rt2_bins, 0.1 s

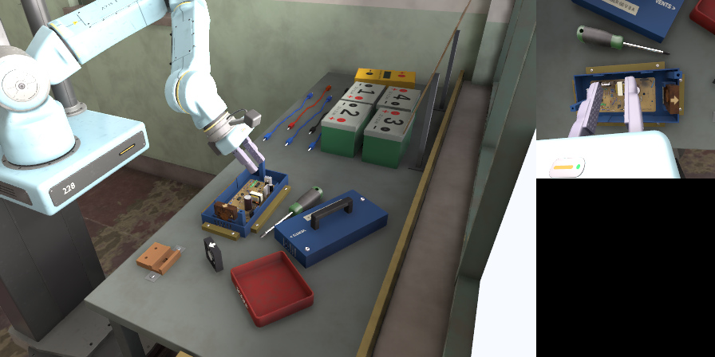R 542 133 120, 62 7 -78, 11 -99 -1, 30. Camera 916 -495 582, -39 73 -56, 89 45 -4

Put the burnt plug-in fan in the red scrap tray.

0 124 127 128 128 128 124 150
